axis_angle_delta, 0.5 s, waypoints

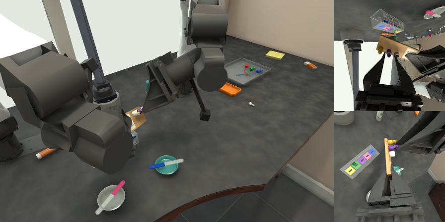R 273 -28 143, -30 64 -71, 44 75 49, 8. L 249 41 136, -44 -75 -50, 72 -62 30, 21. Camera 623 -146 447, -66 43 -61, 54 84 0

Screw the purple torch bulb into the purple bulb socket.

right position: 0.0 0.0 0.0; gripper: 0.0
left position: -0.3 0.0 0.1; rotation: 0.44 0.75 0.49 58.1
